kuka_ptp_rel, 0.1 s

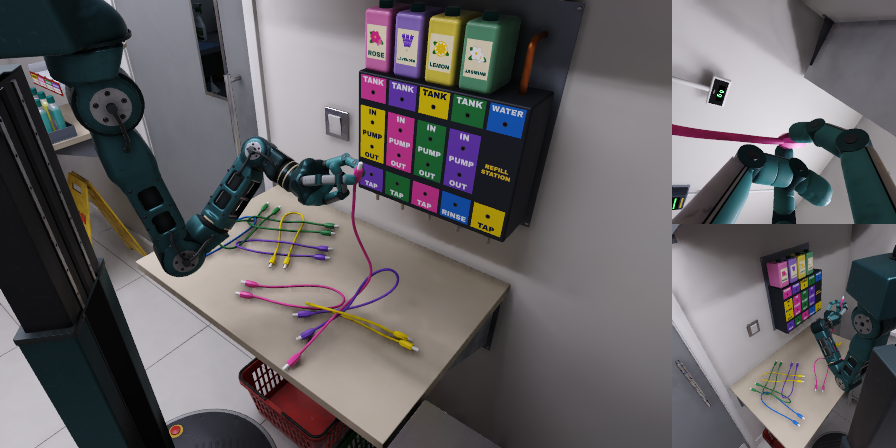R joints -23 3 133 -60 -89 43, 487 -74 1296, 64 -69 34, -28 20 94, 23, tips 0 30 106, 13 7 150, -13 7 150. Torso joints 823. Base. Camera 338 -815 1713, 12 82 -56, 99 -16 -2

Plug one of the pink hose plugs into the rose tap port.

PTP_REL {A1 -2.55, A2 3.96, A3 -1.95, A4 -6.64, A5 -1.92, A6 -4.38}
GRIP(7.8)
